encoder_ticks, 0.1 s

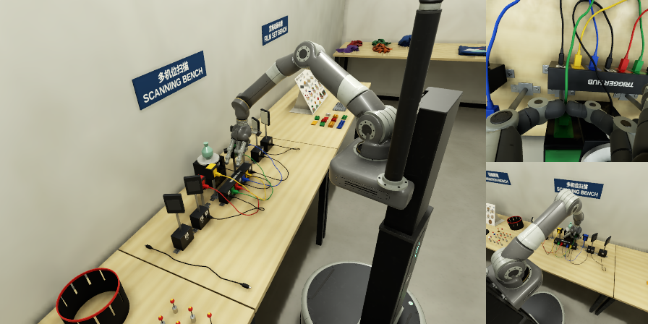R joints 16 56 26 82 -38 53 -104, 711 37 142, 4 8 -100, -29 96 6, 0, tips 0 -14 158, 30 115 165, 0 8 159, -30 115 165. Torso joints 875. Base. Camera -272 1027 956, 60 -60 -52, -74 -67 -8
2226,2682,2346,2981,1617,2647,862,0,0,-14,158,30,115,165,0,8,159,-30,115,165,875,0,0,2048

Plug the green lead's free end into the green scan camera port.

2224,2687,2347,2973,1615,2653,854,19,0,-22,158,30,124,158,0,21,160,-30,125,157,875,0,0,2048
